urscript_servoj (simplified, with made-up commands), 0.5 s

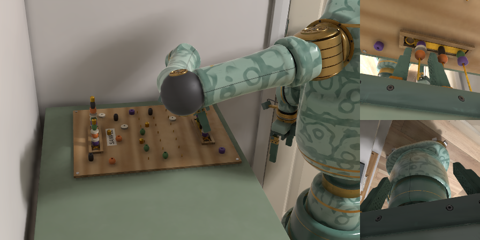R joints -7 4 -41 118 40 -130 86, 228 -60 715, 0 0 -100, 0 -100 0, 110. L joints 82 60 -91 120 121 -90 129, 360 214 892, -23 -25 -94, 73 -69 1, 30. Torso joints 313. Base. Camera -252 1215 1583, 49 -71 -50, -81 -59 3
right: servoj([-0.1277, 0.0724, -0.7210, 2.0558, 0.6945, -2.2691, 1.5066])
right: rq_move(0)
left: servoj([1.4235, 1.0541, -1.5845, 2.0876, 2.1148, -1.5700, 2.2595])
left: rq_move(184)
set_torso([0.313])
set_base([0.000, 0.000, 0.0000])

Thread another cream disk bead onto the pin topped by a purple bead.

right: servoj([-0.1284, 0.0707, -0.7179, 2.0600, 0.6975, -2.2751, 1.5064])
left: servoj([1.5163, 0.9894, -1.6141, 1.9502, 2.2152, -1.6115, 2.2040])
set_torso([0.312])
set_base([0.000, 0.000, -0.0003])
